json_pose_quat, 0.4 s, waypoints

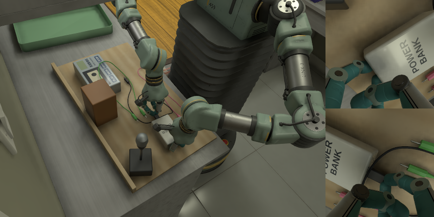R 443 137 816, 2 25 -97, -14 -96 -25, 22, tips 0 28 101, 7 12 144, -5 14 144. L 443 270 815, -1 -22 -97, 0 -97 22, 28, tips 0 -29 103, 14 -13 148, -13 -13 148. Base. Camera 786 586 1578, -39 -48 -79, -84 53 10
{"right": {"position": [0.443, 0.137, 0.816], "rotation": [0.127, -0.989, 0.071, 0.000], "gripper": 0.022, "thumb": [0.000, 0.028, 0.101], "index": [0.007, 0.012, 0.144], "middle": [-0.005, 0.014, 0.144]}, "left": {"position": [0.443, 0.270, 0.815], "rotation": [0.113, 0.994, -0.001, -0.002], "gripper": 0.028, "thumb": [0.000, -0.029, 0.103], "index": [0.014, -0.013, 0.148], "middle": [-0.013, -0.013, 0.148]}, "base": [0.000, 0.000, 0.000]}

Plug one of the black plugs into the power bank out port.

{"right": {"position": [0.440, 0.136, 0.814], "rotation": [0.137, -0.988, 0.066, 0.000], "gripper": 0.011, "thumb": [0.000, 0.028, 0.102], "index": [-0.006, -0.001, 0.135], "middle": [0.005, 0.001, 0.136]}, "left": {"position": [0.443, 0.265, 0.815], "rotation": [0.122, 0.993, -0.007, -0.003], "gripper": 0.022, "index": [0.013, 0.005, 0.144], "middle": [-0.014, 0.005, 0.143]}}
